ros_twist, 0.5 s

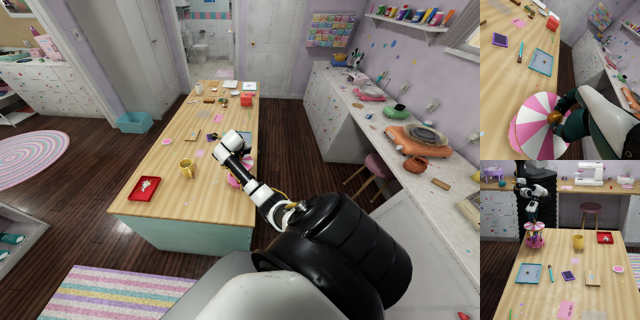R 479 -466 198, 1 1 -100, 37 -93 -1, 19, tips 15 28 124, 23 63 124, 6 61 125, -10 41 57, -22 41 52. Base. Head -44 47. Camera 48 -57 803, 50 -47 -73, -69 -72 0

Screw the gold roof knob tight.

twist: {linear: {x: -0.002, y: 0.000, z: -0.001}, angular: {x: -0.01, y: 0.00, z: -1.94}}
gripper: {position: 0.005}
thumb: {thumb_x: 0.000, thumb_y: 0.000, thumb_z: 0.000}
index: {index_x: 0.000, index_y: 0.000, index_z: 0.000}
middle: {middle_x: 0.000, middle_y: 0.000, middle_z: 0.000}
ring: {ring_x: -0.001, ring_y: 0.002, ring_z: -0.002}
little: {little_x: 0.000, little_y: 0.000, little_z: 0.000}
cmd_vel: {linear: {x: 0.000, y: 0.000}, angular: {z: 0.000}}
head: {pan: 0.00, tilt: 0.00}
